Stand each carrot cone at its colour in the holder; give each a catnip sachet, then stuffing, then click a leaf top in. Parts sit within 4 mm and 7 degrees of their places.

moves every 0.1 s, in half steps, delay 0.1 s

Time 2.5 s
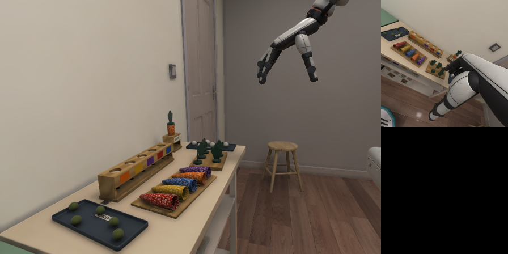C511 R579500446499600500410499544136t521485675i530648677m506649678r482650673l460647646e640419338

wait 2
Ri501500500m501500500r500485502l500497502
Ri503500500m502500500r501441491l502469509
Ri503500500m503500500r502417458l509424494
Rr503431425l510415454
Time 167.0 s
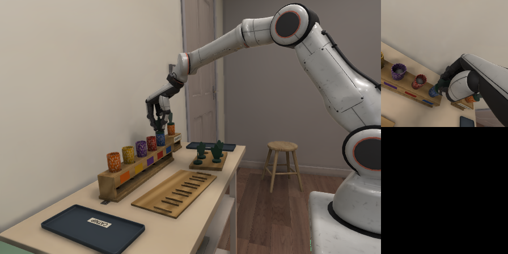C511 R459545487497600500409498542006t521551677i534578678m509579678r486561580l469559573e567468407

R512470520t500490500i500513500m500512500r500499506l501497507
R523454539m500508500r500499504l501498504
R542444553500506500500r500495506l502497505
R561448556500512500500r500498507l501498504
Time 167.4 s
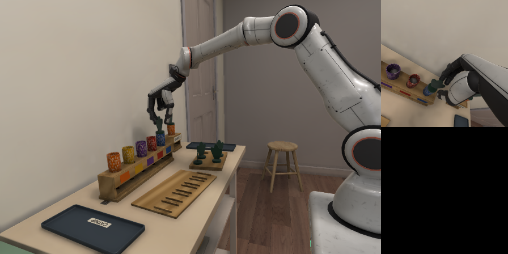C511 R464536494497600500410497544028t521542677i534591678m509591678r486558587l469556579e569468409

R583472537500518500500r500499506
R594502516500522497500r500500503l500500502
R602526497500526497500r500500502l500501502
R601540485500528497500r500500501
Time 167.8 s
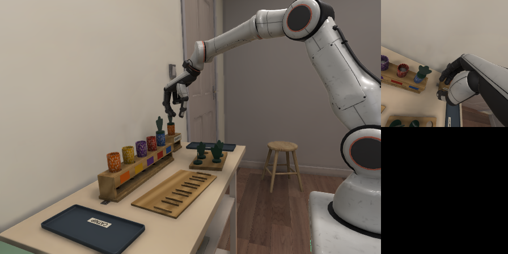C511 R483535500497600499418498557029t521541677i534591678m509591678r486557593l469555583e578462404

R601548478500528497500
R600548477501526496500
R601550478501528496500
R600548480500528497500
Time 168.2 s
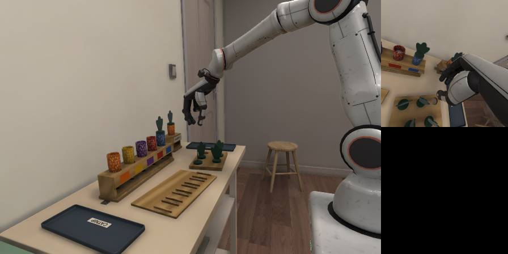C511 R504545496498600500432498573029t521541677i534591678m509591678r486557594l469556584e589456392

R592544481500524497500
R579538484500522497500
R560530486498516496500
R541520489498510496500
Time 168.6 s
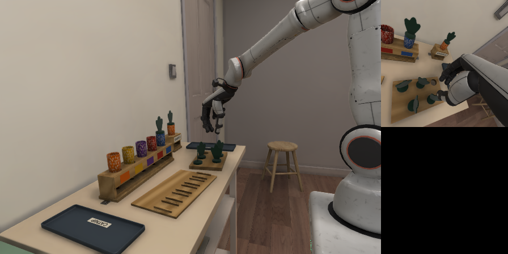C511 R521554492498600500445499584029t521541677i534591678m509591678r486557594l469556584e595454384

R522510495501506496500
hold
hold
hold
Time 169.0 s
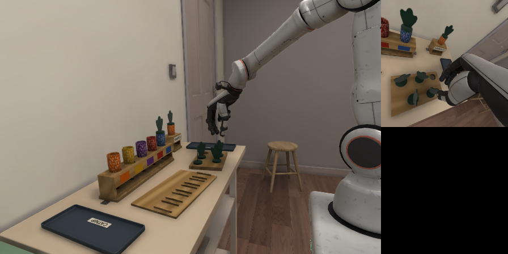C511 R524555492499600500447500585029t521541677i534591678m509591678r486557594l469556584e596454383

hold
hold
R500530500t500505500i500495500m500496500
R500560500
R501576498t500505500i500495500m500496500
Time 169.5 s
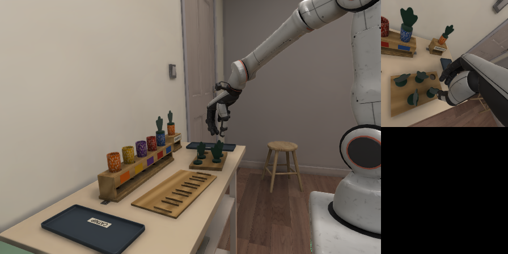C511 R524559492500600500447500585024t521544677i534589678m509589678r486557594l469556584e595454386

R501572498t500504500i500495500m500496500
R501562498t500504500i500495500m500496500
R501546498t500504500i500495500m500496500
R501526498t500504500i500495500m500496500
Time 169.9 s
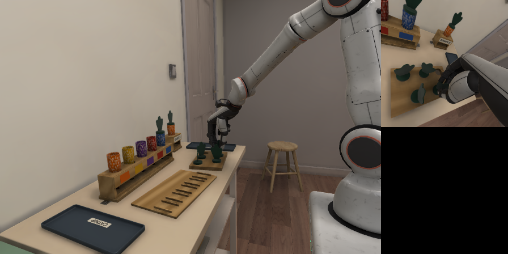C511 R524574492500600500447500585013t521549677i534582678m509584678r486557594l469556584e591456391

R501512498t500504500i500495500m500496500
Rt500504500i500495500m500496500
R501502498t500505500i500494500m500495500
Rt500506500i500496500m500495500
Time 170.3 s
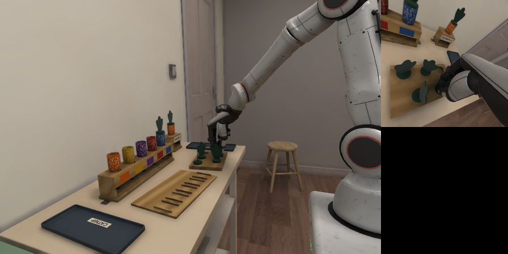C511 R524576492500600500447500585005t521552677i534576678m509580678r486557594l469556584e591456392

Rt500501500m500495500
R501498498t500504499m500499500
R501490498t501514495i498493497m500496497r500500498l501500499
R501472498t502524491i497488495m500494496r500500496l501501496
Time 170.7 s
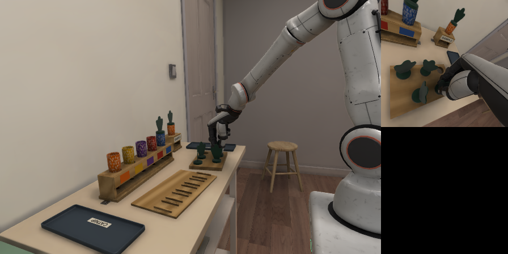C511 R524576492500600500447500585000t521554677i534574679m509576678r486557594l469556584e591456391

R500454497500498500500t503529488i496486494m499489494r500500496
R489442489500494500500t503528489r500500496l501501496
R475438477500488500500i496485494m499488494r500500496l501501497
R453434466500482500500r500500496l501501497
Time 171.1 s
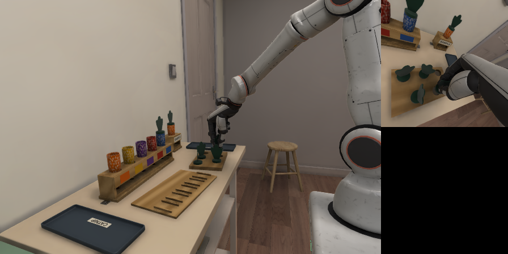C511 R523566491500600500445500583000t521557676i533573678m509577677r486557589l470557579e594455386

R437430458497478500500r500501496l500501497
R425432456497476500500i496486494r500501496l500501497
R418438458499474502500
R412444463499474502500t504527489r499501496l500501497
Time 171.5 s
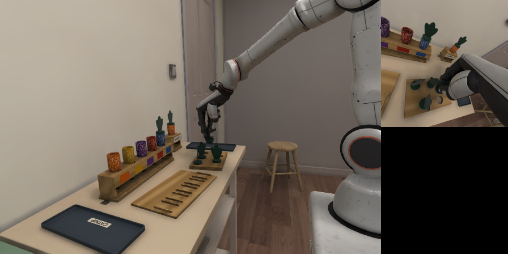C511 R508552482500600500432500573000t521556676i534573678m509576677r486558584l470558575e594454383

R406448467499476502500
R401456470499476502500
R398460471499476502500m499489495r500502498l500500499
R396466477499478502500
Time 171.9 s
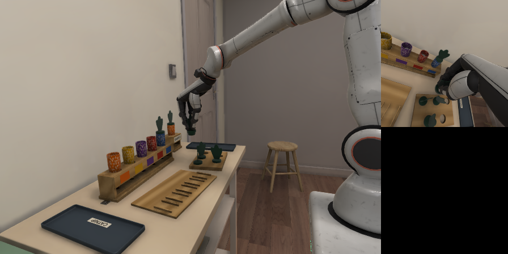C511 R488541475500600500419500559000t521556676i534573678m509576677r486558581l469559573e587456388

R395470481499480502500
R396476484498480503500
R397480485498480503500
R412494489500484503500
